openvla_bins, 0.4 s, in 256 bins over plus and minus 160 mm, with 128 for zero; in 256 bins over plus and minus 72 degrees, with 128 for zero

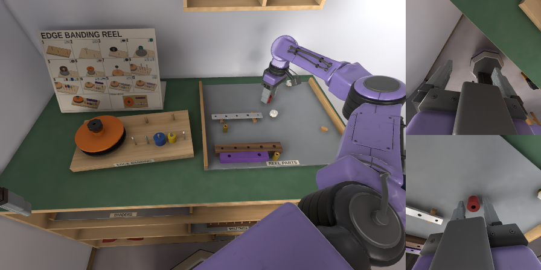R 278 -162 818, 0 62 79, 74 -53 41, 43. L -433 182 405, 0 61 79, 85 -41 32, 94. Base. Head -31 52. Camera 1381, 0 -61 -79

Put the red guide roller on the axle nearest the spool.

127 126 125 128 128 128 0 128 128 128 128 128 128 255 128 128 128 128 128
